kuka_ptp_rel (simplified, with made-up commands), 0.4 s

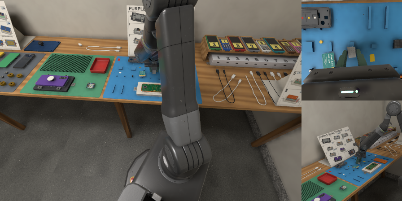R joints -50 39 97 -17 27 34, 470 341 21, 30 14 -94, 49 -87 3, 28. Torso joints 368. Base. Camera -106 38 598, 51 29 -81, 50 -87 0

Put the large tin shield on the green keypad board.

PTP_REL {A1 0.17, A2 0.15, A3 0.13, A4 0.10, A5 -0.62, A6 -0.14}
